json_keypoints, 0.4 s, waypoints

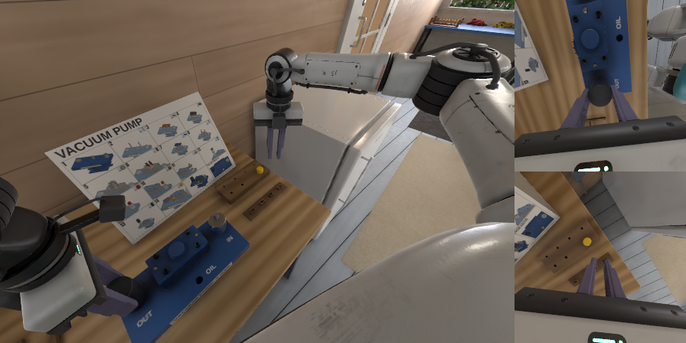R 537 -279 918, 0 0 -100, -40 -92 0, 17. L 312 152 927, 0 0 -100, -94 -34 0, 46. Base. Camera 143 -34 1312, 63 -29 -72, -42 -91 0
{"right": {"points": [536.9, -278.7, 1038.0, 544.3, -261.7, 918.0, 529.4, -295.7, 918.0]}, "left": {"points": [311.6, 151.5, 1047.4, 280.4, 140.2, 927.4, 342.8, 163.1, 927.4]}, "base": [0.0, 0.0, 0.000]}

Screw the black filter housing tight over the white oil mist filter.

{"right": {"points": [536.9, -278.8, 1038.3, 544.4, -261.7, 918.3, 529.5, -295.8, 918.3]}, "left": {"points": [311.4, 151.5, 1047.6, 273.3, 137.5, 927.5, 349.7, 165.7, 927.6]}, "base": [-0.2, -0.1, 0.000]}
